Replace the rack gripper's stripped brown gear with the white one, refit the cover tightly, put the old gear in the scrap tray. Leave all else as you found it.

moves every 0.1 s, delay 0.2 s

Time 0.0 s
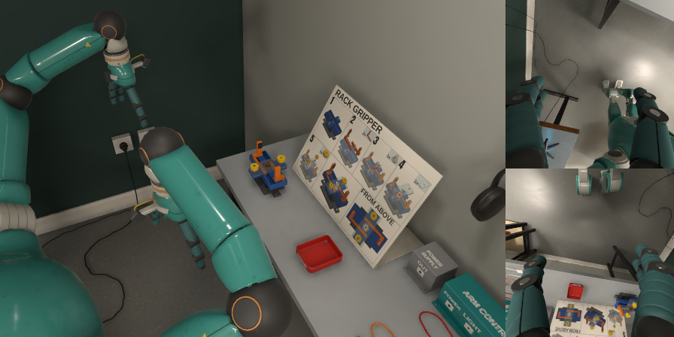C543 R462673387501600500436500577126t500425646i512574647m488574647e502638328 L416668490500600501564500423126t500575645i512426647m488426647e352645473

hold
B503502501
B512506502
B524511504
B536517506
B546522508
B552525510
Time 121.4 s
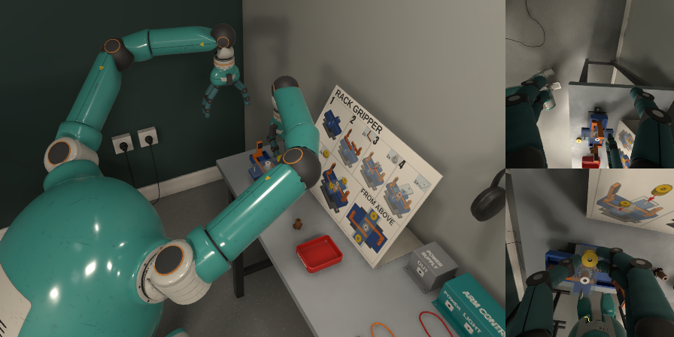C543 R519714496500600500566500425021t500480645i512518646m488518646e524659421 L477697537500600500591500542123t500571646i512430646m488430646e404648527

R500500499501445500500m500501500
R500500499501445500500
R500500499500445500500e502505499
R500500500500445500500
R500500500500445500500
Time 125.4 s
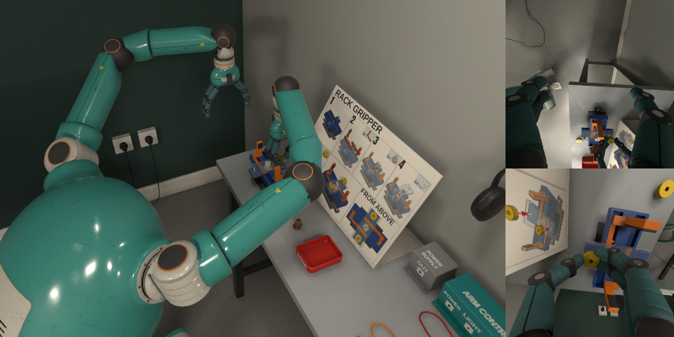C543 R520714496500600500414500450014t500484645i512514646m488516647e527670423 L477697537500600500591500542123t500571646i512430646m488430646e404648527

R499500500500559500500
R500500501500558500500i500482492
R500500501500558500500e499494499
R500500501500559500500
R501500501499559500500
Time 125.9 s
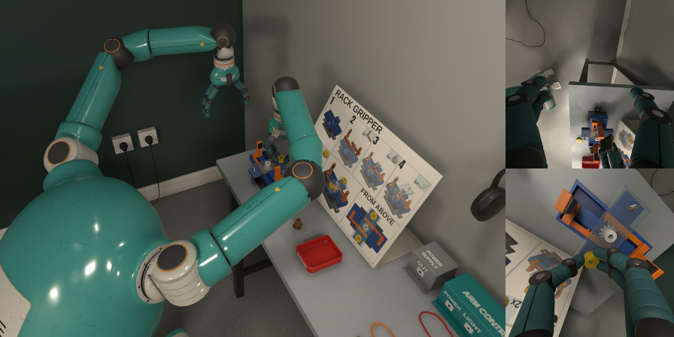C543 R520714496500600500416500554013t500484645i512513646m488516646e527669422 L477697537500600500591500542123t500571646i512430646m488430646e404648527

R501500501499560500500
R501500500499559499500e499495498
R502500500500557499500
R502500500500546500500
R502500499500534500500e499494499
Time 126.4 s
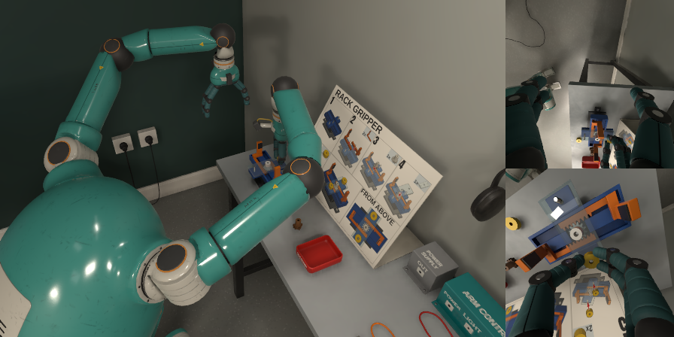C543 R519714496500600500509500600013t500485645i512512646m488516646e527666422 L477697537500600500591500542123t500571646i512430646m488430646e404648527

R502500499499529500500
R502500499499528500500
R502500498500528500500
R502500498500528500500
R502500498499528500500
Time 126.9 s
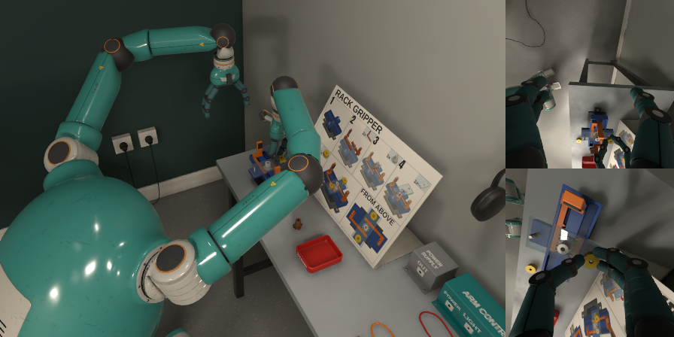C543 R519714496500600500566500575013t500485645i512512646m488516646e526664422 L477697537500600500591500542123t500571646i512430646m488430646e404648527

R502500498499528500500
R502500498499527500500e499496499
R501500497499526500500
R501500497499520500500
R501500497499514500500
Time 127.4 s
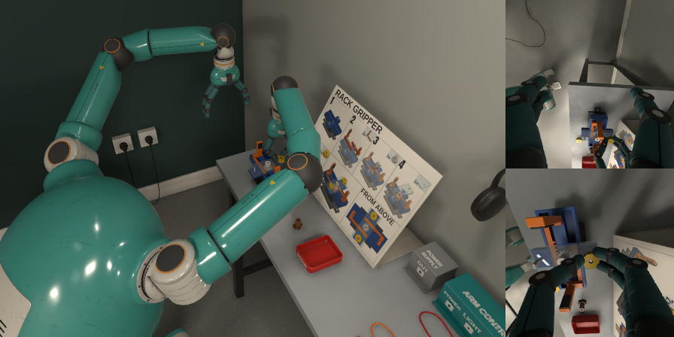C543 R519714497500600501594500533013t500484645i512512646m488517646e526663422 L477697537500600500591500542123t500571646i512430646m488430646e404648527

R501500497500511500500
R501500497500509500500
R500500499500497500500m500476489
hold
hold
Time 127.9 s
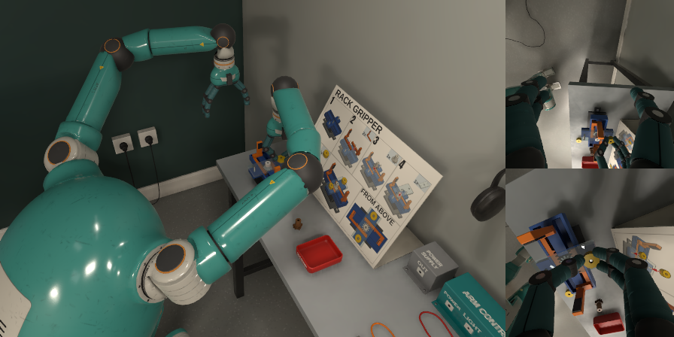C543 R519714497500600501599500513012t500485645i512512645m488516646e526663422 L477697537500600500591500542123t500571646i512430646m488430646e404648527

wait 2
Rt500514494i500490496m500486495
Rt500501500i500499500m500499500
Rt500499500i500501500m500501500
Rt500498500i500503500m500502500
Rt500497500i500504500m500503500
Rt500494500i500507500m500505500
R500500500t500494500i500508500m500505499
Rt500496500i500507500m500503499
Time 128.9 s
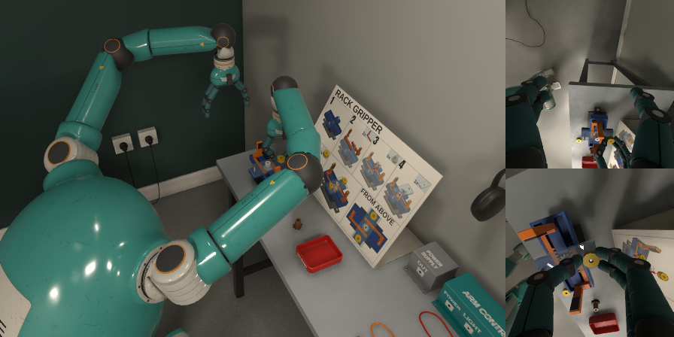C543 R519714497500600501598500517019t500481645i512516646m488520647e526663422 L477697537500600500591500542123t500571646i512430646m488430646e404648527

Ri500504500m500501500
hold
R500496500
R500487500499500500500
R499476499499493500500
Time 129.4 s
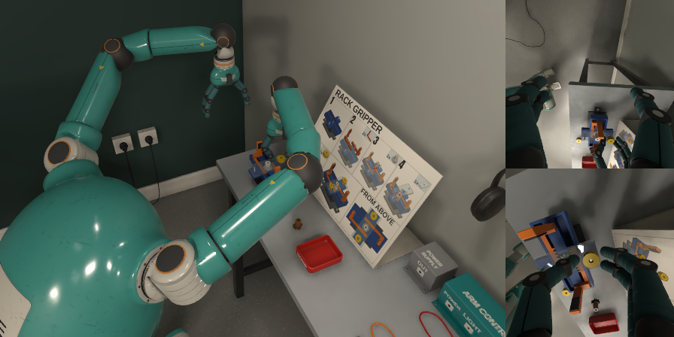C543 R519714497500600501598500518030t500476645i512523646m488523647e526663422 L477697537500600500591500542123t500571646i512430646m488430646e404648527

R498466495499481500500
R496466485500468500500e501484489
R491478470500458501500e512488474
R487490459500452501500
R486497455500450501500
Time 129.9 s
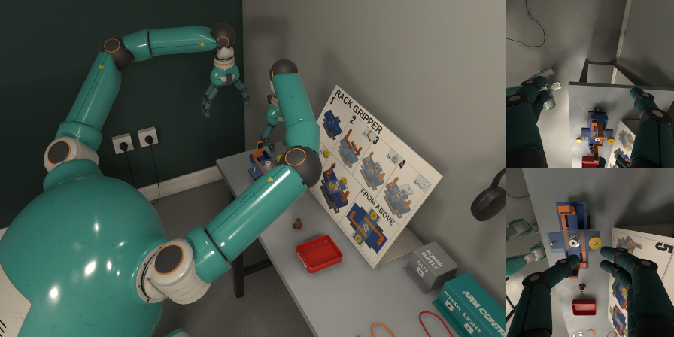C543 R517699492500600500586500551030t500476645i512523646m488523647e524657420 L477697537500600500591500542123t500571646i512430646m488430646e404648527

R485499454500449500500
R485500453500449501500e516503464
R486505457500450501500e514506467
R488516462500450501500e513512471
R491529472499457501500
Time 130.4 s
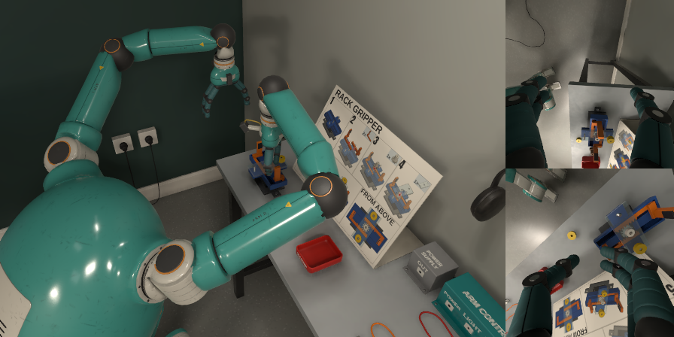C543 R510698467500600500510500600030t500476645i512523646m488523647e535657401 L477697537500600500591500542123t500571646i512430646m488430646e404648527

R495540486499474501500
R498542496499489501500
R500533499
R500521500
hold
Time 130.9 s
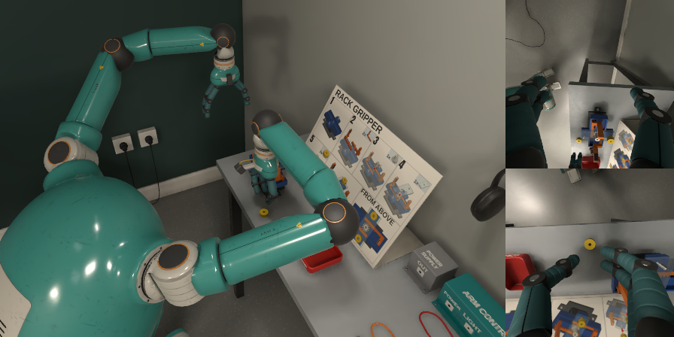C543 R507716457500600499458501591030t500476645i512523646m488523647e540667392 L477697537500600500591500542123t500571646i512430646m488430646e404648527

R500502500
hold
hold
R500508499501500500500
R501516499
R501521499e501505499
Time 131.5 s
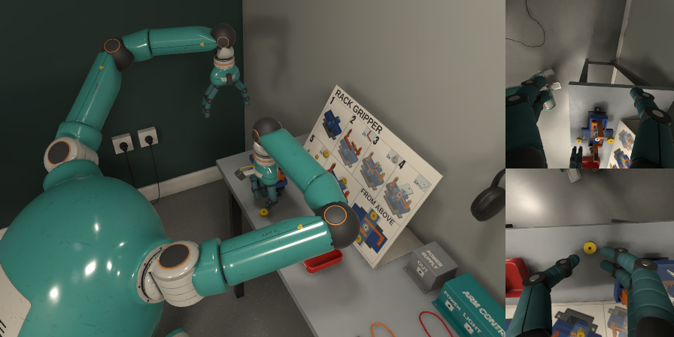C543 R507720458500600499458500591030t500476645i512523646m488523647e541669392 L477697537500600500591500542123t500571646i512430646m488430646e404648527

R500522499e501506500
R500518500
R500512500
R500505500
hold
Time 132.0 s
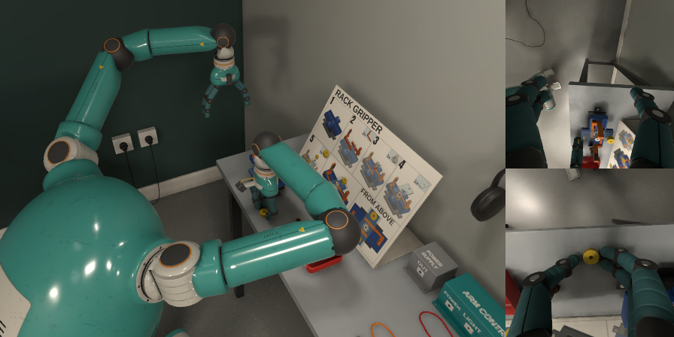C543 R507730457500600500458500591030t500476645i512523646m488523647e542673391 L477697537500600500591500542123t500571646i512430646m488430646e404647527

R500500500
hold
Rt500504500i500497500m500496500
Ri500496500m500495500
Rt500505500m500495500
Rt500505500i500496500m500495500
Rt500504500i500496500m500495500
Rt500504500m500495500
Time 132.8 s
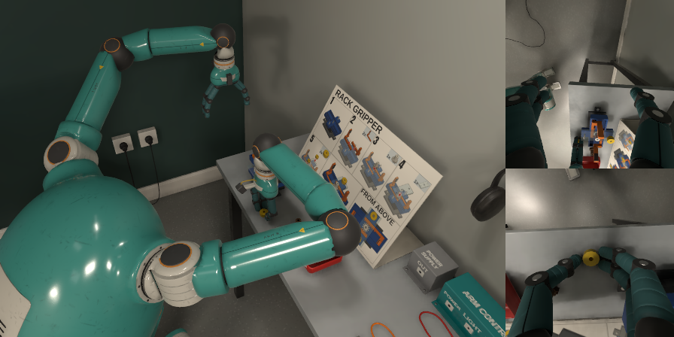C543 R507731457500600500458500591023t500480645i512520646m488519647e542674391 L477697537500600500591500542123t500571646i512430646m488430646e404647527

Rt500499500i500499501m500494500
Rt500504498i500498499m500497498
Rt500509496i500494498m500494497
Rt500513495i500493497m500494496
R500499500t500509497i500495498m500495498
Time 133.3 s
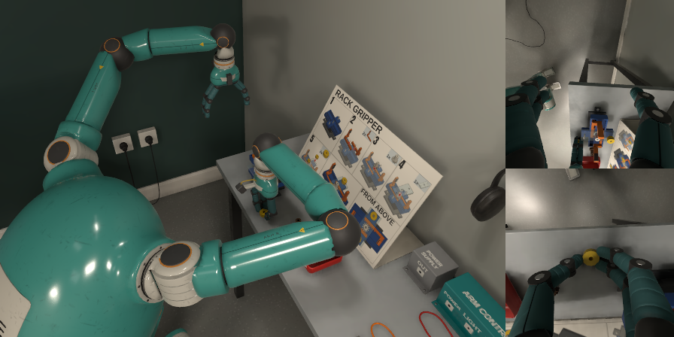C543 R507731457500600500458500591017t500482646i512518647m488515647e542674391 L477697537500600500591500542123t500571646i512430646m488430646e404647527

R500490500i500494498m500495498
R500478500500500499500i500493498
R500463500m500494498
R500451501500499500500t500508497
R500451501500494500500m500493498
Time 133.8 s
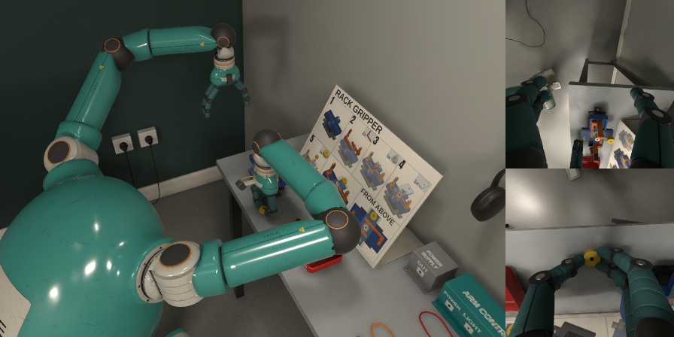C543 R507726457500600500458500591014t500485645i512518646m488515646e542672391 L477697537500600500591500542123t500571646i512430646m488430646e404647527

R500457502500487500500t500509497i500492498e494481503
R499466507500470500500t500510496i500491497m500492497e493485510
R497475513500454500500t500511496
R495485520500447500500e492494523
R494493525500446500500e491495525
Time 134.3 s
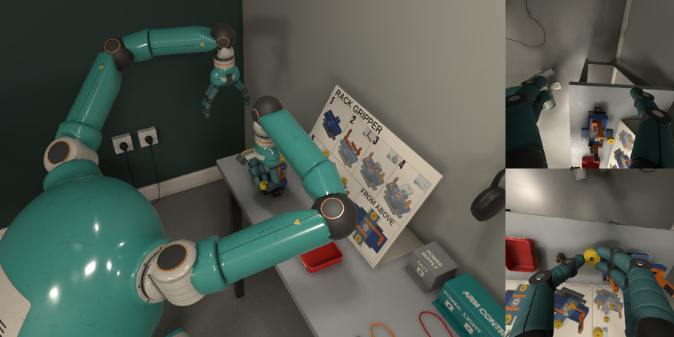C543 R507703458500600500438500578014t500485645i512517646m488515646e539662393 L477697537500600500591500542123t500571646i512430646m488430646e404648527

R493498528500445500500e489494526
R493500528500445500500e489497525
R494500528501445500500e489501526
R494500528501445500500e488499524
R494502528501445500500e487498523
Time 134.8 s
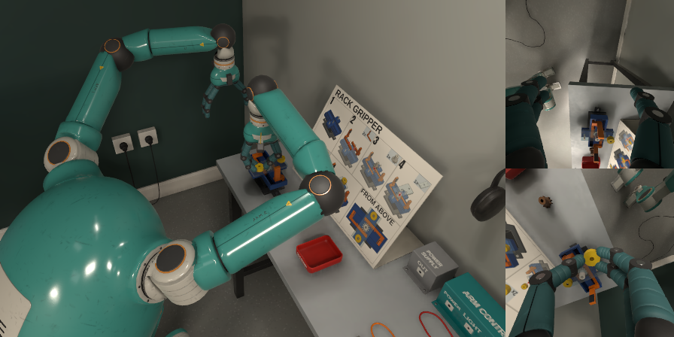C543 R503698471500600499401500488014t500485645i512517646m488515646e534660406 L477697537500600500591500542123t500571646i512430646m488430646e404648527

R493505527501445500500e488503523
R495514521501445500500e493511519
R497521514501448500500e498515512
R499523506501464500500
R499521501500481500500
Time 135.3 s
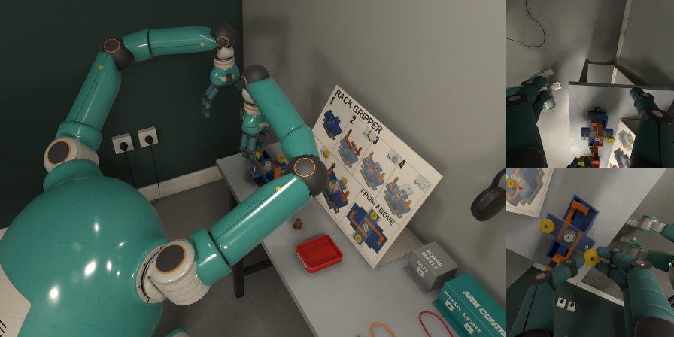C543 R500701486500600499459499409014t500485645i512517646m488515646e527662419 L477697537500600500591500542123t500571646i512430646m488430646e404648527

R500512500500492500500
R500505500i500490496
hold
hold
hold
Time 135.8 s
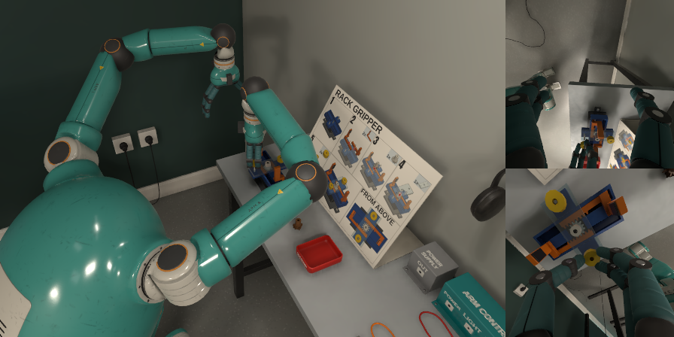C543 R500710487500600499495499400014t500485645i512517646m488515646e528667420 L477697537500600500591500542123t500571646i512430646m488430646e404648527

R499501501
R498503502
R499504502
R500505500
R500505500
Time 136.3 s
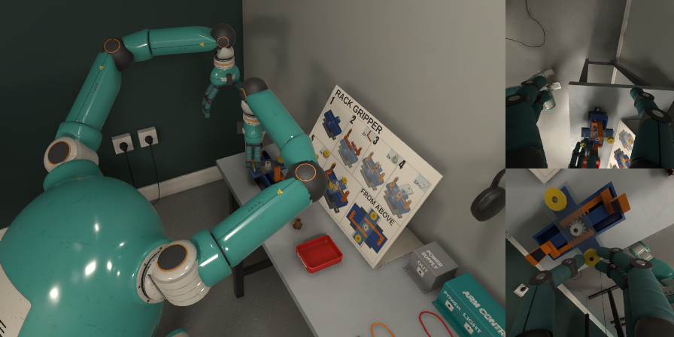C543 R499710488500600500495500400014t500485645i512517646m488514646e528668421 L477697537500600500591500542123t500571646i512430646m488430646e404648527

R500505500
R500505500
R500504500
R500502500
hold
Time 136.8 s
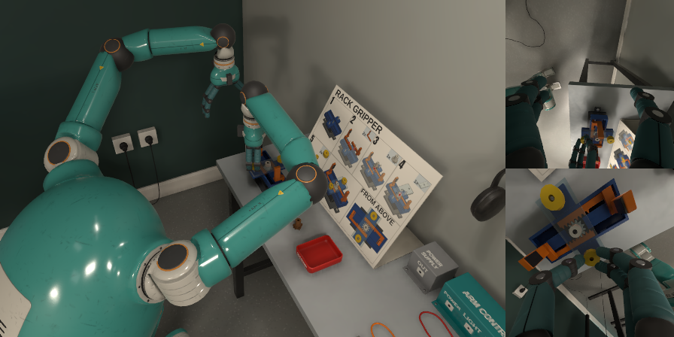C543 R499713488500600500495500400014t500484645i512517646m488514646e528669421 L477697537500600500591500542123t500571646i512430646m488430646e404648527

hold
R501501499500507500500t500513494i500489496m500491497
R502501498500518500500t500514494
R502501498500535500500
R502501498500550500500e501494496
R502501497499556500500
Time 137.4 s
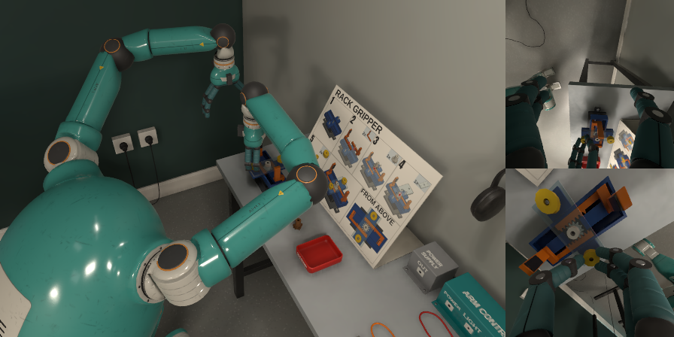C543 R499713488500600500482500402013t500484645i512516645m488514646e529669420 L477697537500600500591500542123t500571646i512430646m488430646e404648527

R501501497499558500500e500492496
R501501497499558500500
R501501497499558500500
R500501497499559500500e499491497
R500501497499559500500
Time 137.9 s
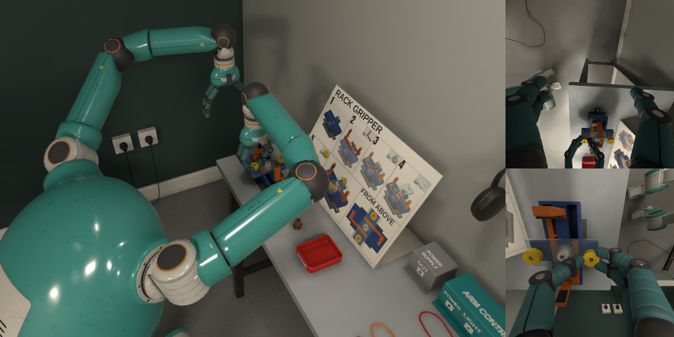C543 R500713488500600500408500462013t500484645i512516645m488514646e529666419 L477698537500600500591500542123t500571646i512430646m488430646e404648527

R499501497499558500500
R499501497499558500500e499493497
R498501497499558500500
R498501498499558500500e498491497
R498501499499558500500
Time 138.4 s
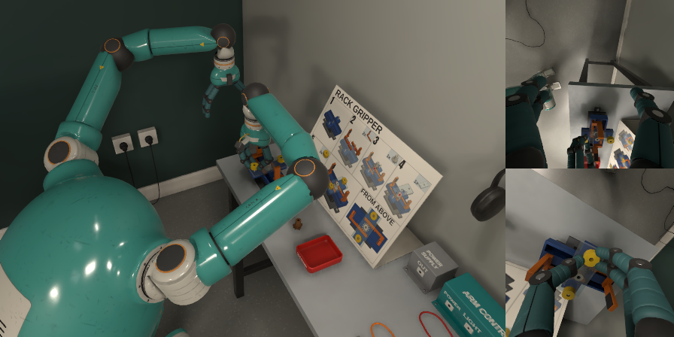C543 R500713487500600500423500564013t500485645i512516645m488514646e528662418 L478697537500600500591500542123t500571646i512430646m488430646e404648527

R498501499500558500500e497490498
R498501499500558500500
R498501500499558500500
R498501500499558500500e495490500
R499501501500558500500
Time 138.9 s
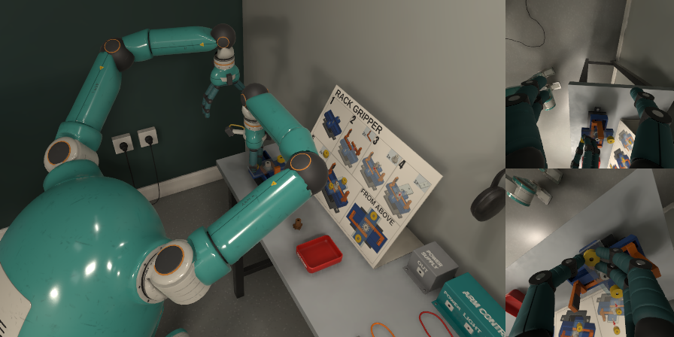C543 R500713486500600500521500598013t500485645i512516645m488514646e527657416 L477697537500600500591500542123t500571646i512430646m488430646e404648527

R499501501500558500500e495489499
R500501501500557500500
R500501501499557500500
R500501501499558500500e493488500
R501501501500558500500
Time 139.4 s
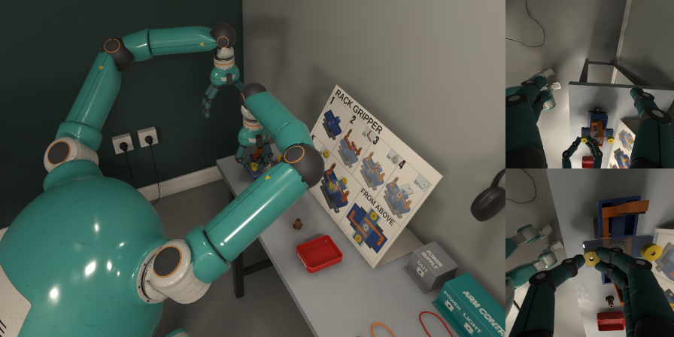C543 R499713487500600500596500527013t500485645i512516645m488514646e524652416 L477697537500600500591500542123t500571646i512430646m488430646e404648527

R501501501500554499500
R502501500499534500500
hold
R501501499500502500500
hold
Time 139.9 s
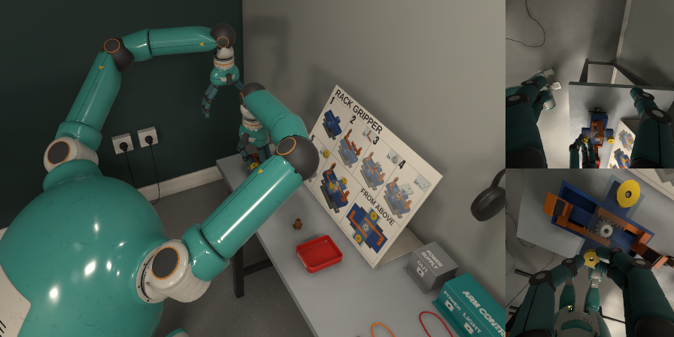C543 R499713487500600500579500439013t500485645i512516645m488514646e521647416 L477697537500600500591500542123t500571646i512430646m488430646e404648527

hold
R500500500500500500500
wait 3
R501501499500499500500t500512495i500491497m500492498
R502501499500498500500t500505498i500496499m500497499
R502501499500498500500t500499500i500501500m500501500
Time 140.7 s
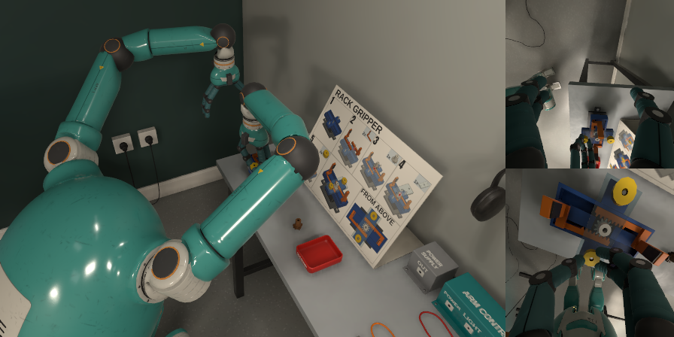C543 R499713487500600500578500437013t500485645i512516645m488514646e521647416 L477697537500600500591500542123t500571646i512430646m488430646e404648527

R501501500500497500500t500499500i500502500m500502500
R501501500500491500500t500498500i500504500m500504500
R501501500500482500500t500498500i500504500m500504500
R500501499500467500500
R500500499500453500500t500499499i500499500m500502500e505508500
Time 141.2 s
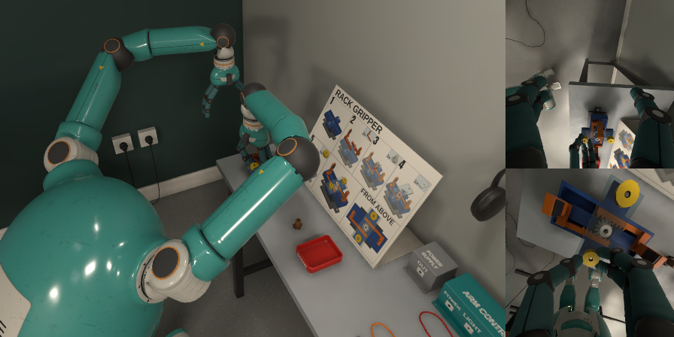C543 R499714487500600500582500443018t500482645i512518645m488516646e522648416 L477697537500600500591500542123t500571646i512430646m488430646e404648527

R500500499501447500500
R500500500501446500500t500498500i500499500m500502500e505509500
R500500500500445500500i500501501
R500499500500445500500i500502501m500502500e504509501
R500500499500445501500
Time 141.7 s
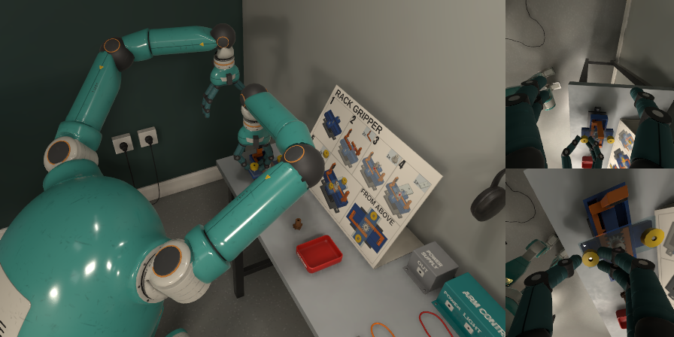C543 R499714487500600500597500523022t500479645i512519645m488519646e525652416 L477697537500600500591500542123t500571646i512430646m488430646e404648527

R500500499500446501500e504508499
R501500500500446500500t500499500
R501499500501445500500
R500500500501445500500e503508501
R501501500500445500500
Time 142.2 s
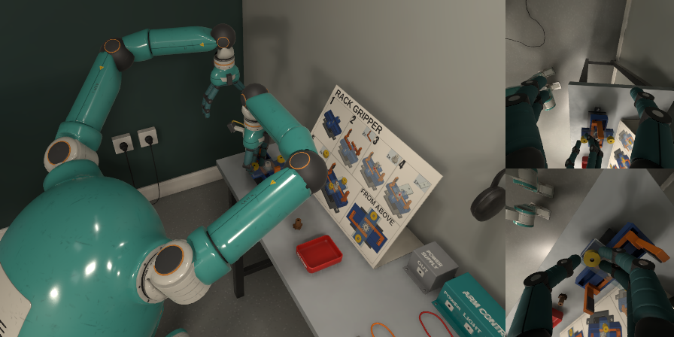C543 R500714486500600500531500595025t500478645i512521646m488521646e527657417 L477697537500600500591500542123t500571646i512430646m488430646e404648527

R501500500500445500500e502506501
R501500500500446500500
R500499501501445500500i500501500
R500501501500445500500e501508503
R501500501500445500500
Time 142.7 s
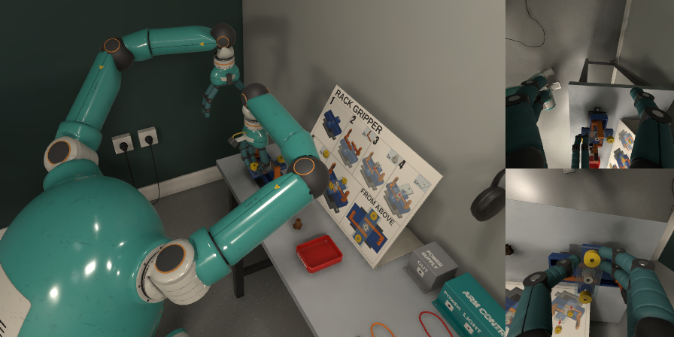C543 R500713487500600500434500575026t500477645i512521646m488521646e528662417 L477697537500600500591500542123t500571646i512430646m488430646e404647527

R500500501500446500500
R500500500500445500500e501504500
R500500501500445500500
R500500501500445500500
R499501501500445501500
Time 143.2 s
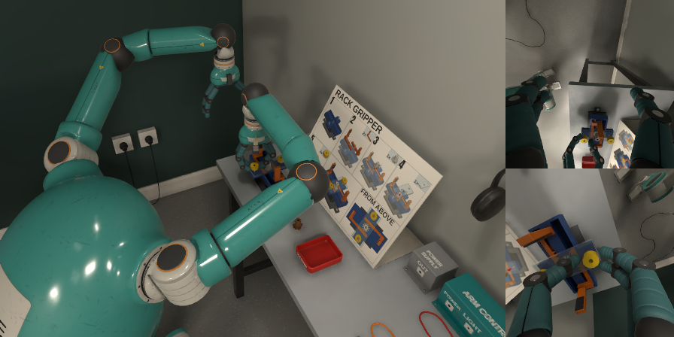C543 R500714487500600500402500483026t500477645i512522646m488521646e529666419 L477697537500600500591500542123t500571646i512430646m488430646e404648527

R499500501501445501500e501504500
R500500500501445500500
R499499500501446500500
R499500500500449500500
R500500500500468500500e500501500
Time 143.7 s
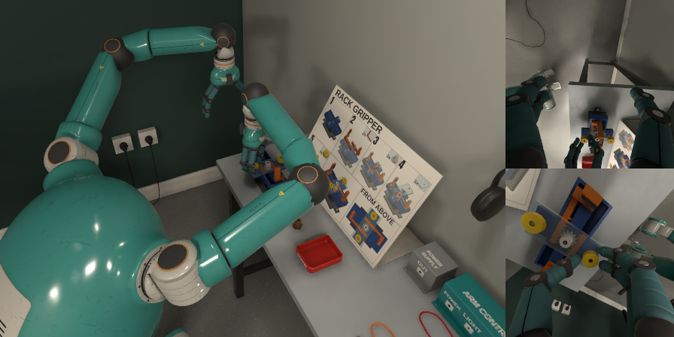C543 R500713487500600500465500407026t500477645i512522646m488521646e529669419 L477697537500600500591500542123t500571646i512430646m488430646e404648527

hold
hold
R500500500500500500500
hold
Rt500503500i500496500m500497500
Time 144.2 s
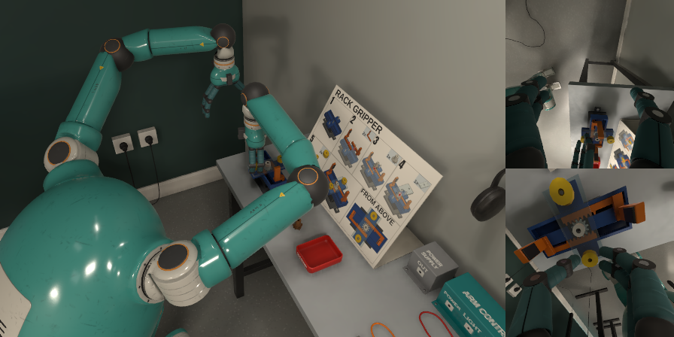C543 R500713487500600500513500401026t500477645i512522646m488521646e529670420 L477697537500600500591500542123t500571646i512430646m488430646e404648527

Rt500504500m500496500
R500500500500501500500i500496500
R500500500500502500500t500504500i500496500m500496500
R500500500500503500500t500499500i500496500m500496500
R500500500500509500500i500496500m500496500
R500500500500518500500i500496500m500501500
